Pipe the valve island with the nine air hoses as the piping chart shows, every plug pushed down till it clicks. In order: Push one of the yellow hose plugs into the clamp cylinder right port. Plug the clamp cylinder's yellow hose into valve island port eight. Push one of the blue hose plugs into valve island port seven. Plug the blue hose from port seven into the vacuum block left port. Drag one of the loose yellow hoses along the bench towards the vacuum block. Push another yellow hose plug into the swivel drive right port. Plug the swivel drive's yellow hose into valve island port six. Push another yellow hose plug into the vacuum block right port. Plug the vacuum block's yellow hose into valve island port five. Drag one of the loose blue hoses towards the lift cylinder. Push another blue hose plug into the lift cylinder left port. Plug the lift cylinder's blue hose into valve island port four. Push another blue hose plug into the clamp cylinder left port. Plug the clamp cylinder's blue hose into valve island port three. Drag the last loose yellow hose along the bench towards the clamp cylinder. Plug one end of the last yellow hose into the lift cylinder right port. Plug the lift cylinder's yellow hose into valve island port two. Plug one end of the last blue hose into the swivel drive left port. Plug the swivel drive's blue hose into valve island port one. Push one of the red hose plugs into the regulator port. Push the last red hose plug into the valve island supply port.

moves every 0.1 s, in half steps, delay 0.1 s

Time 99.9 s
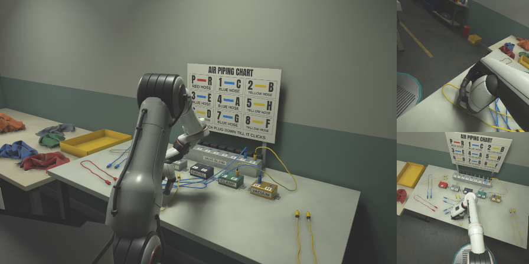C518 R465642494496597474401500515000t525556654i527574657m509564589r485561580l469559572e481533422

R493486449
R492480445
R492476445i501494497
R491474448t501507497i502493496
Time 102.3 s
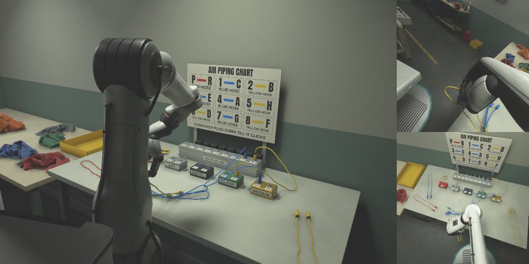C518 R458608462496597474401500515000t525556655i526574657m509564589r485561579l469559572e473514382

R505484506
R510470515
R514460524
R520452535
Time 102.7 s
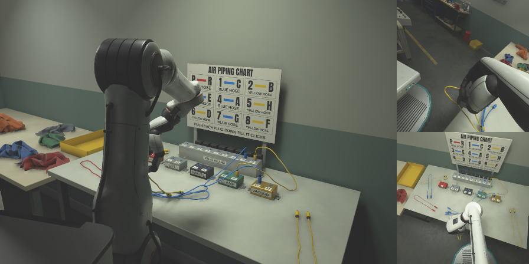C518 R460602465496597474401500515000t525556655i526574657m509564589r485561579l469559572e473515384

R523446541t501507497
R522446544t500506497
R522446546t501507497i502493496
R522450549t501508496i502492495
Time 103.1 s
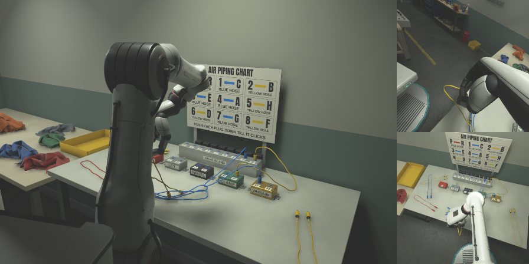C518 R464592474496597475401500515000t525556655i526574657m509564589r485561579l469559572e475516390

R523452551t501509496i502491495
R524454552t501510495i502490494
R524456555t501511494i502489493
R523462554
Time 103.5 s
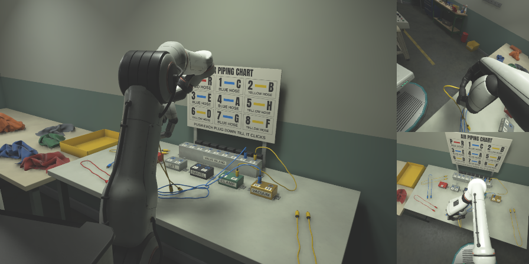C518 R469582485496597474401500515000t526557655i529574657m509564589r486561579l469559572e478520400

R519468546
R514478530i499489493
R508486517
R503494507
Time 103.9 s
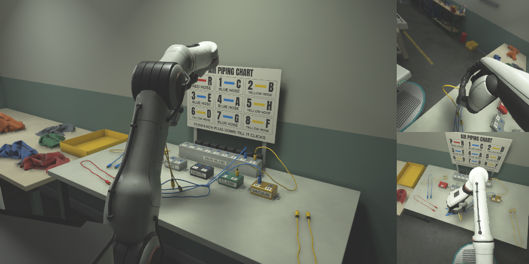C518 R473576495496597474401500515000t525557655i527573657m509564589r486561579l469559572e482526412

hold
hold
R500498497
hold
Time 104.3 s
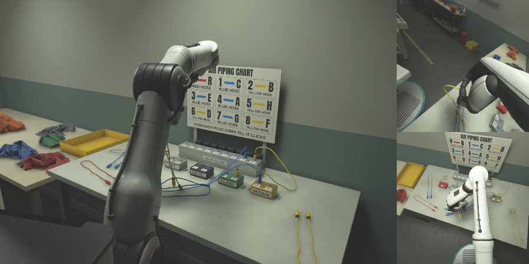C518 R473575495496597474401500515000t525557655i527573657m509564589r485561579l469559572e482527413

hold
hold
hold
R500496497
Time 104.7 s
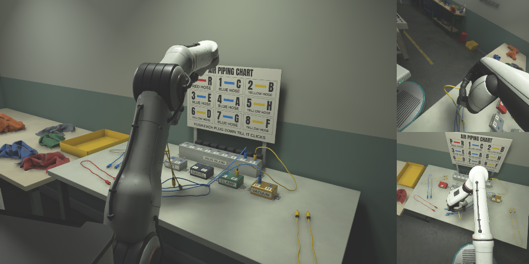C518 R473575495496597474401500515000t525557655i527574657m509564589r485561579l469559572e482527413

R500492497503500500500
R499486496506500498500
R499476493512500498500
R498466491519500498500
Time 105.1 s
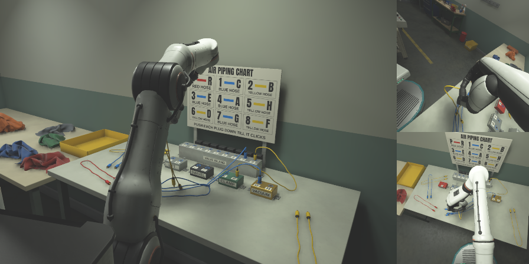C518 R472573495497598478401500514000t525557655i527574657m509564589r485561579l469559572e481525410

R501458489523500497500
R501452489525500496500
R503450487525500496500t501509495i502490494
R503452487525500496500t500506497i501493496
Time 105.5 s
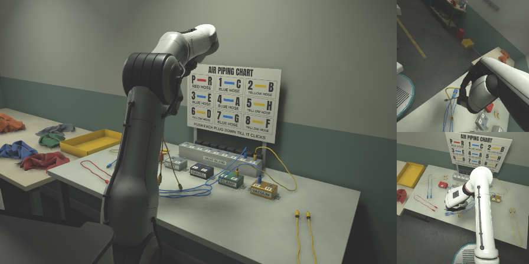C518 R473565494499600493401500515000t525557655i527574657m509564589r485561579l469559572e479521402

R504456486523500497500t500505497i501494496
R503462487519500498500
R502474490514500499500
R502484493509500498500
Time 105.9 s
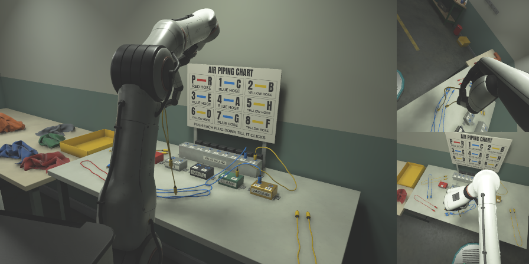C518 R473556493502600509401500515000t525556655i527574657m509564589r486561579l469559572e477517392

R502492496
hold
hold
hold
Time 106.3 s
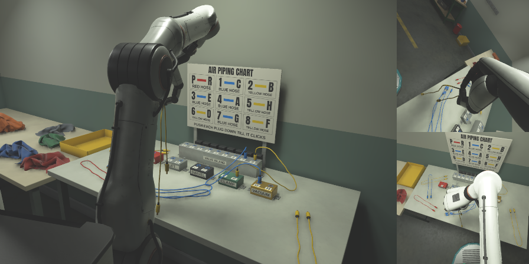C518 R474555493502599512401501515000t525556655i527574657m509564589r486561579l469559572e476516390

hold
hold
hold
R500498497
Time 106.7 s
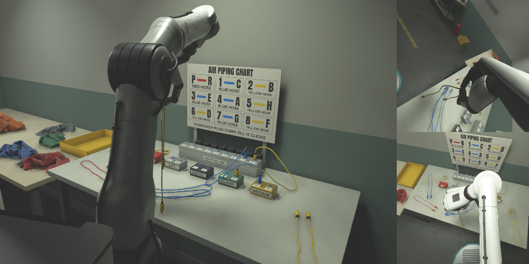C518 R474555493502599512401501515000t525556655i527574657m509564589r485561579l469559572e476516390

hold
hold
hold
hold
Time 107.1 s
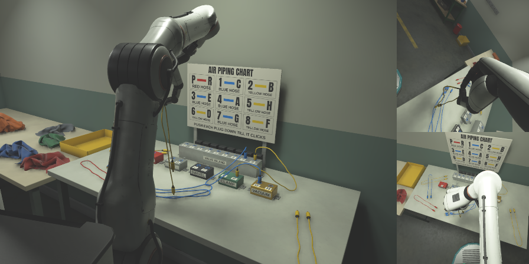C518 R473555493502599511401501515000t525556655i527574657m509564589r486561579l469559572e476516390

hold
hold
hold
hold
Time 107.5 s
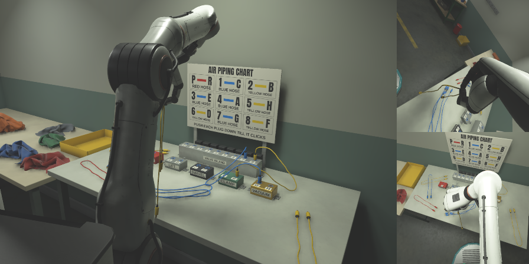C518 R473555493502599511401501515000t525556655i527574657m509564589r485561579l469559572e476516390

hold
hold
hold
hold
